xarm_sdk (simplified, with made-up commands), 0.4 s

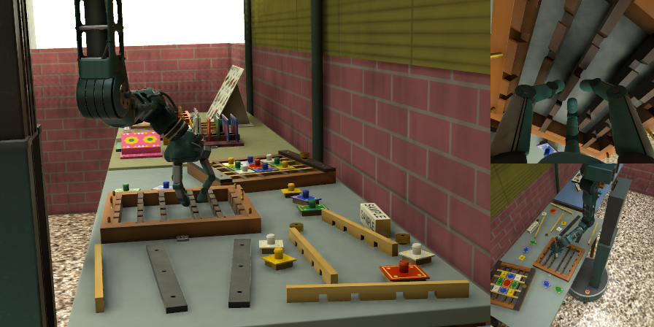R 251 219 49, 7 1 -100, -100 5 -7, 30, tips 0 -24 152, 20 12 152, -20 11 153. Base. Camera 114 -1408 438, 16 97 -19, 99 -17 -3
arm.set_servo_cartesian([251.5, 219.3, 48.9, -175.9, 0.6, -92.6])
arm.set_gripper_position(173)
arm.move_thumb(0.0, -23.7, 152.3)
arm.move_index(20.2, 11.7, 152.3)
arm.move_middle(-19.8, 11.4, 152.6)
base.move(0.0, 0.0, 0.0)

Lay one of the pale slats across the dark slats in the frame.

arm.set_servo_cartesian([276.0, 161.1, 80.9, -176.4, 0.5, -102.0])
arm.set_gripper_position(207)
arm.move_thumb(0.0, -26.8, 152.3)
arm.move_index(23.0, 13.6, 152.3)
arm.move_middle(-22.7, 13.4, 152.5)
base.move(-0.1, 0.0, 0.0)
